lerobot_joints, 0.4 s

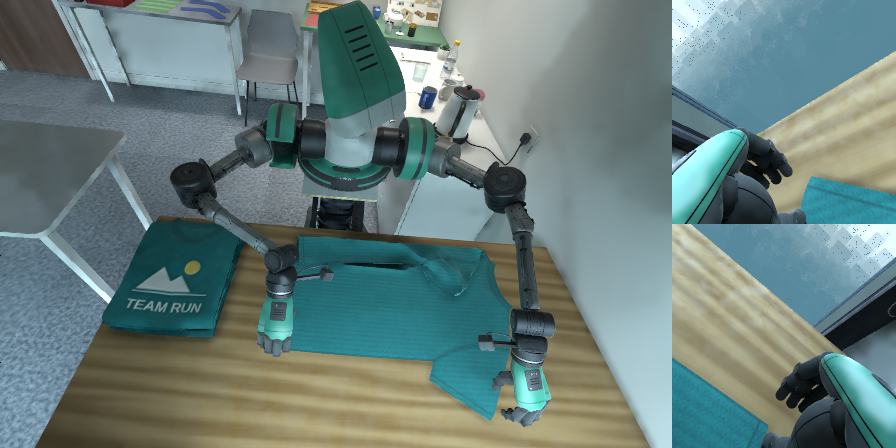R joints 98 44 -85 100 -125 73 -120, 616 -135 68, -1 -1 -100, 100 0 -1, 34, tips 15 22 125, 21 72 125, 4 71 125, -12 72 122, -28 74 109. L joints -56 140 47 57 102 -41 27, 733 382 71, 0 2 -100, -98 -18 0, 35, tips 16 -22 125, 21 -71 126, 4 -71 125, -13 -72 122, -27 -74 109. Torso joints 163. Base. Camera 883 -80 829, -64 6 -76, -2 99 10
{"right_j1.pos": 98.4, "right_j2.pos": 44.3, "right_j3.pos": -85.1, "right_j4.pos": 100.5, "right_j5.pos": -124.6, "right_j6.pos": 72.7, "right_j7.pos": -119.9, "right_grip.pos": 36, "right_thumb_x.pos": 15.2, "right_thumb_y.pos": 22.1, "right_thumb_z.pos": 124.8, "right_index_x.pos": 20.9, "right_index_y.pos": 71.6, "right_index_z.pos": 125.2, "right_middle_x.pos": 3.8, "right_middle_y.pos": 71.3, "right_middle_z.pos": 125.2, "right_ring_x.pos": -12.3, "right_ring_y.pos": 72.5, "right_ring_z.pos": 121.7, "right_little_x.pos": -27.7, "right_little_y.pos": 73.9, "right_little_z.pos": 109.4, "left_j1.pos": -56.4, "left_j2.pos": 139.9, "left_j3.pos": 47.5, "left_j4.pos": 57.4, "left_j5.pos": 102.3, "left_j6.pos": -41.1, "left_j7.pos": 26.9, "left_grip.pos": 36, "left_thumb_x.pos": 15.5, "left_thumb_y.pos": -21.6, "left_thumb_z.pos": 124.6, "left_index_x.pos": 20.9, "left_index_y.pos": -71.3, "left_index_z.pos": 125.6, "left_middle_x.pos": 3.8, "left_middle_y.pos": -71.5, "left_middle_z.pos": 125.2, "left_ring_x.pos": -12.8, "left_ring_y.pos": -71.9, "left_ring_z.pos": 122.0, "left_little_x.pos": -27.3, "left_little_y.pos": -74.2, "left_little_z.pos": 109.4, "t1.pos": 163.0, "forward.pos": 0.0, "left.pos": 0.0, "turn_left.pos": 0.0}

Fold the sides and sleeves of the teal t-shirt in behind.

{"right_j1.pos": 97.9, "right_j2.pos": 44.2, "right_j3.pos": -85.3, "right_j4.pos": 100.3, "right_j5.pos": -125.1, "right_j6.pos": 72.2, "right_j7.pos": -119.7, "right_grip.pos": 36, "right_thumb_x.pos": 15.1, "right_thumb_y.pos": 22.0, "right_thumb_z.pos": 124.8, "right_index_x.pos": 20.9, "right_index_y.pos": 71.6, "right_index_z.pos": 125.2, "right_middle_x.pos": 3.8, "right_middle_y.pos": 71.7, "right_middle_z.pos": 125.3, "right_ring_x.pos": -12.3, "right_ring_y.pos": 72.4, "right_ring_z.pos": 121.7, "right_little_x.pos": -27.5, "right_little_y.pos": 74.5, "right_little_z.pos": 109.4, "left_j1.pos": -57.7, "left_j2.pos": 140.9, "left_j3.pos": 47.9, "left_j4.pos": 55.6, "left_j5.pos": 102.9, "left_j6.pos": -40.9, "left_j7.pos": 26.3, "left_grip.pos": 36, "left_thumb_x.pos": 15.3, "left_thumb_y.pos": -21.1, "left_thumb_z.pos": 124.6, "left_index_x.pos": 20.9, "left_index_y.pos": -71.7, "left_index_z.pos": 125.6, "left_middle_x.pos": 3.8, "left_middle_y.pos": -72.0, "left_middle_z.pos": 125.2, "left_ring_x.pos": -12.8, "left_ring_y.pos": -71.8, "left_ring_z.pos": 122.0, "left_little_x.pos": -27.0, "left_little_y.pos": -74.8, "left_little_z.pos": 109.4, "t1.pos": 163.0, "forward.pos": -0.2, "left.pos": 0.0, "turn_left.pos": 0.0}
